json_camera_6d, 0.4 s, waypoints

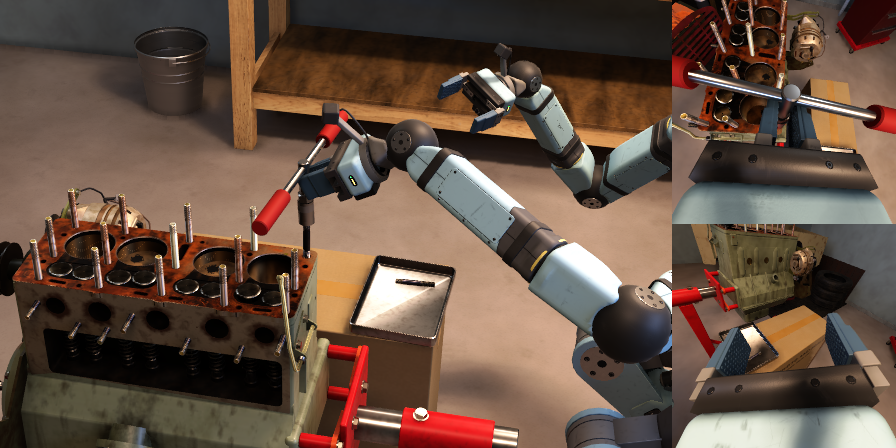R 250 -233 2237, -80 38 -47, -58 -70 42, 94. L -36 -63 1700, -85 29 45, 25 -53 81, 17. Camera 2032, 2 -83 -56
{"right": {"position": [0.250, -0.233, 2.237], "rotation": [0.164, -0.608, -0.777, -0.581, -0.696, 0.422], "gripper": 0.094}, "left": {"position": [-0.036, -0.063, 1.700], "rotation": [-0.472, -0.796, -0.378, 0.251, -0.533, 0.808], "gripper": 0.017}}

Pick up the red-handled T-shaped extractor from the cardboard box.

{"right": {"position": [0.250, -0.234, 2.237], "rotation": [0.165, -0.608, -0.777, -0.581, -0.696, 0.422], "gripper": 0.094}, "left": {"position": [-0.036, -0.057, 1.705], "rotation": [-0.468, -0.798, -0.380, 0.253, -0.533, 0.807], "gripper": 0.000}}
